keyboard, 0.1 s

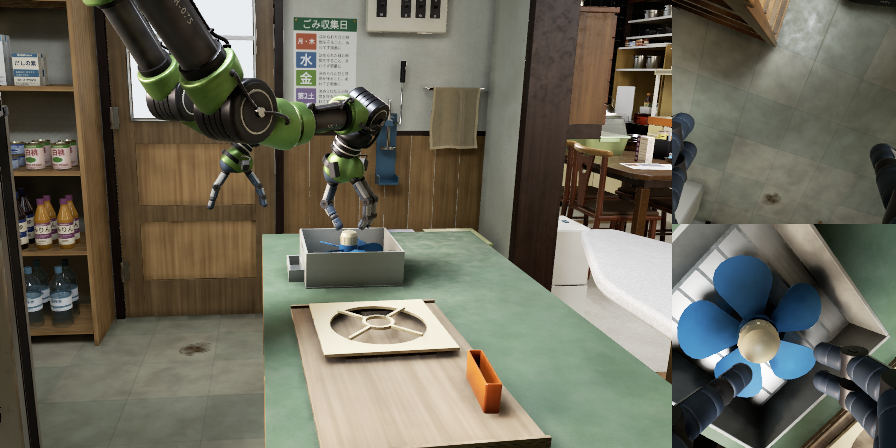R 38 309 1280, 17 98 -9, 84 -19 -51, 45, tips 0 -33 145, 12 30 147, -12 29 146. L -269 360 1704, 0 100 0, -93 0 -37, 126, tips 0 75 145, 12 -74 147, -12 -74 147. Base. Camera 427, 0 24 97, 100 -2 0

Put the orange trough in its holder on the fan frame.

R> d7 r1 s26 i1 e3 z47 thumb 0 -8 0 index 0 8 0 middle 0 8 0
